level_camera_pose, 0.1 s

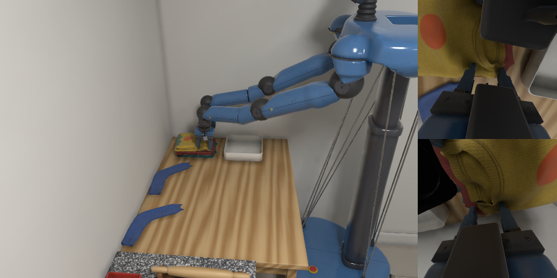R -50 874 1637, -6 98 21, -99 -9 12, 50. L -62 876 1511, -4 98 22, 99 7 -12, 50. Base. Camera 937, -2 48 88, 100 5 0
R488719659494598521401491512050 L484719628496598522599507488050 B500500500

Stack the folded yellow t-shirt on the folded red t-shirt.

R488717659496598521401493512050 L485720628496598521599507488050
